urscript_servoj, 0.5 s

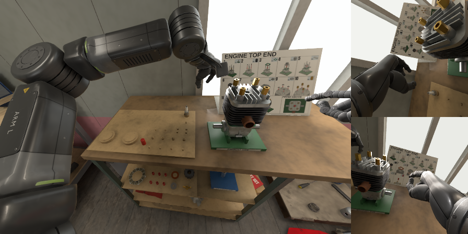R joints -18 117 38 122 -104 24 -110, 528 -193 179, 29 49 -82, 92 9 38, 0, tips 33 78 94, 29 110 121, 5 40 64, -10 38 59, -22 37 55. L joints 134 36 -98 99 74 -69 31, 595 130 217, 33 27 -90, -84 52 -15, 18, tips 15 -24 124, 16 -70 126, 6 -44 74, -10 -40 66, -22 -39 59. Torso joints 170. Base. Head 25 30. Camera 169 37 409, 68 37 -64, 41 -91 -8
servoj([-0.3089, 2.0419, 0.6591, 2.1224, -1.8145, 0.4178, -1.9263]) # right
rq_move(255) # right
set_thumb([0.033, 0.078, 0.094]) # right
set_index([0.029, 0.110, 0.121]) # right
set_middle([0.005, 0.040, 0.064]) # right
set_ring([-0.010, 0.038, 0.059]) # right
set_little([-0.022, 0.037, 0.055]) # right
servoj([2.3337, 0.6361, -1.7174, 1.7362, 1.2979, -1.2085, 0.5344]) # left
rq_move(208) # left
set_thumb([0.015, -0.024, 0.124]) # left
set_index([0.016, -0.070, 0.126]) # left
set_middle([0.006, -0.044, 0.074]) # left
set_ring([-0.010, -0.040, 0.066]) # left
set_little([-0.022, -0.039, 0.059]) # left
set_torso([0.170])
set_base([0.000, 0.000, 0.0000])
set_head([0.4355, 0.5249])

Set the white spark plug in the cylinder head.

set_thumb([0.032, 0.078, 0.094]) # right
set_ring([-0.010, 0.037, 0.059]) # right
servoj([2.1907, 0.7545, -1.7347, 1.6679, 1.3211, -1.2185, 0.7593]) # left
set_thumb([0.015, -0.023, 0.125]) # left
set_index([0.015, -0.069, 0.125]) # left
set_ring([-0.010, -0.040, 0.065]) # left
set_little([-0.021, -0.039, 0.058]) # left
